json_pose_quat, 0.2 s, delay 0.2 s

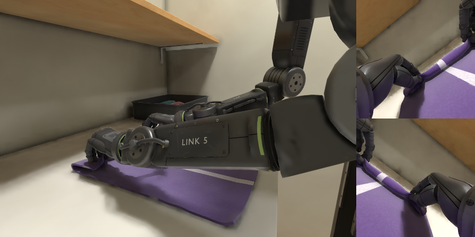R 458 17 29, 64 16 -75, 76 5 65, 0, tips 15 36 103, 19 48 107, 4 45 105, -11 39 102, -23 40 92. L 465 174 27, 64 -18 -75, -75 8 -65, 0, tips 16 -36 103, 18 -47 106, 6 -47 105, -11 -39 102, -24 -41 92. Base. Camera 97 481 220, 45 -86 -22, -89 -46 -1
{"right": {"position": [0.458, 0.017, 0.029], "rotation": [0.199, 0.626, 0.696, 0.290], "gripper": 0.000, "thumb": [0.015, 0.036, 0.103], "index": [0.019, 0.048, 0.107], "middle": [0.004, 0.045, 0.105], "ring": [-0.011, 0.039, 0.102], "little": [-0.023, 0.040, 0.092]}, "left": {"position": [0.465, 0.174, 0.027], "rotation": [0.195, -0.613, 0.707, -0.294], "gripper": 0.000, "thumb": [0.016, -0.036, 0.103], "index": [0.018, -0.047, 0.106], "middle": [0.006, -0.047, 0.105], "ring": [-0.011, -0.039, 0.102], "little": [-0.024, -0.041, 0.092]}, "base": [0.000, 0.000, 0.000]}

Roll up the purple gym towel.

{"right": {"position": [0.443, 0.017, 0.028], "rotation": [0.103, 0.650, 0.731, 0.182], "gripper": 0.027, "thumb": [0.013, 0.017, 0.105], "index": [0.018, 0.062, 0.105], "middle": [0.004, 0.059, 0.105], "ring": [-0.012, 0.061, 0.103], "little": [-0.024, 0.062, 0.092]}, "left": {"position": [0.450, 0.174, 0.027], "rotation": [0.099, -0.635, 0.743, -0.187], "gripper": 0.029, "thumb": [0.012, -0.017, 0.104], "index": [0.017, -0.063, 0.106], "middle": [0.004, -0.062, 0.105], "ring": [-0.011, -0.060, 0.103], "little": [-0.024, -0.062, 0.092]}}
